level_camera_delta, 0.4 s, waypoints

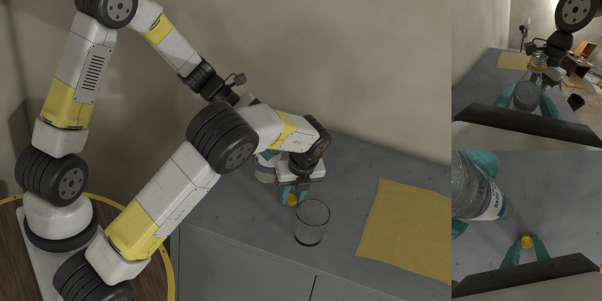R 247 1451 1167, -3 99 14, 98 0 20, 31. L 198 1351 1242, 75 42 -51, -56 0 -83, 56. Camera 2368, 4 74 67, 100 -6 0

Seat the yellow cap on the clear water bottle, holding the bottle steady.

R500490500500500500492 L499501501500500500494
